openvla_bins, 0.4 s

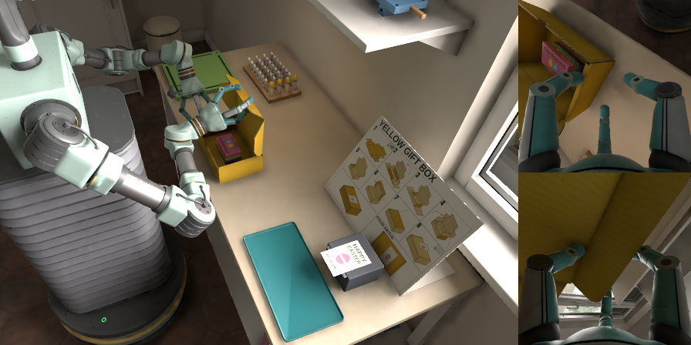R -44 -225 1259, 84 -51 18, -17 -57 -81, 68, tips 0 -42 147, 35 24 146, -35 25 147. L -213 -199 1483, 27 92 29, -94 18 30, 65, tips 0 40 147, 36 -22 147, -35 -20 146. Base. Camera 1036, 2 -67 -74

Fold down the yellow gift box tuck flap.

116 147 142 136 138 118 108 128 129 128 128 125 128 128 125 128 128 128 128 128 128 128 112 128 128 128 127 129 128 128 128 128 128 128 128
